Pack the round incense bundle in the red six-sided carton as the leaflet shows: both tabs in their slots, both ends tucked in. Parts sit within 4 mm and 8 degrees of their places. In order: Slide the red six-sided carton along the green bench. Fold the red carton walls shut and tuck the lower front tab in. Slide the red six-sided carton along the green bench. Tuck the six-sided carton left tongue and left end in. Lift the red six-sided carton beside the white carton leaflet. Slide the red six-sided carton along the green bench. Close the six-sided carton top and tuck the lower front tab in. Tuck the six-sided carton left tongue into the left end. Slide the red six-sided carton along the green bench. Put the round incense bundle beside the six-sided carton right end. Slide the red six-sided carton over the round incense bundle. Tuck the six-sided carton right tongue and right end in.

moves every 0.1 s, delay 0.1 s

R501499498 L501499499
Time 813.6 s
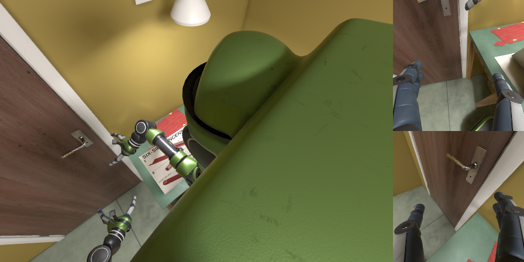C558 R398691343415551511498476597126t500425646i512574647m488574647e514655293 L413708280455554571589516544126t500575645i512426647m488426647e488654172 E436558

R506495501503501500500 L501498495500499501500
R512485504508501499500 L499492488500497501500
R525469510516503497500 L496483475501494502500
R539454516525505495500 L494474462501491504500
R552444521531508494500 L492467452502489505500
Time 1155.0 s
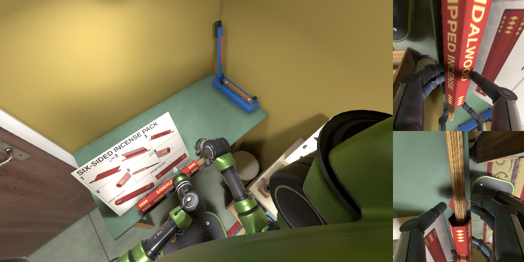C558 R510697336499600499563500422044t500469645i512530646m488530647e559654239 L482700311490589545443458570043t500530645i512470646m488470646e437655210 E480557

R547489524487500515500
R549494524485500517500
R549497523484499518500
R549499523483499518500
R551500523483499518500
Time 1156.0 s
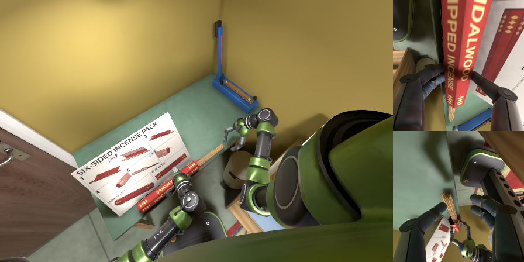C558 R546696354458583462564497423044t500469645i512530646m488530647e555654274 L482700311490589545443458570043t500530644i512470646m488470646e436655210 E480557

R501524498
hold
hold
hold
hold
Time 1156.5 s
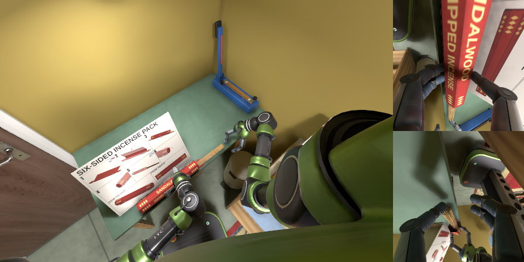C558 R548704355458582461564497424044t500469645i512530646m488530647e557654277 L482700311490589545443458570043t500530645i512470646m488470647e436655210 E480557

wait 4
R500500499
hold
hold
R497500496
R494500493
R491500491
R490500490
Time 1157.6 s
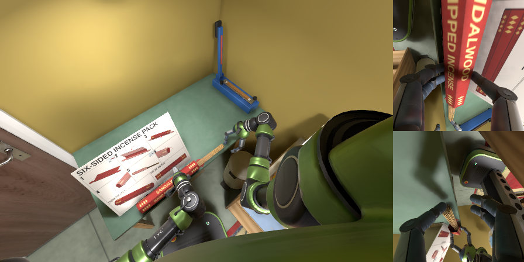C558 R546704354458582461564497423044t500469645i512530646m488530647e556654276 L482700311490589545443458570043t500530645i512470646m488470646e436655210 E480557

R487500488
R484500486
R480500482
R477501479
R473501476
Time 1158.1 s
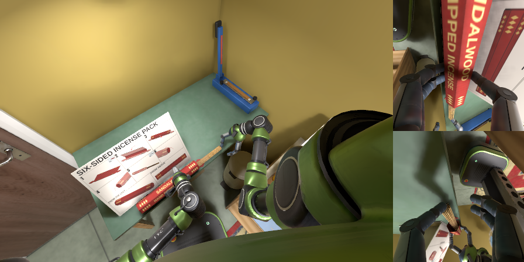C558 R540703349458582461564497423044t500469645i512530646m488530647e554655270 L482700311490589545443458570043t500530644i512470646m488470646e436655210 E480557

R471501475
R470501474
R470500474500500501500
R470500473
R470500474
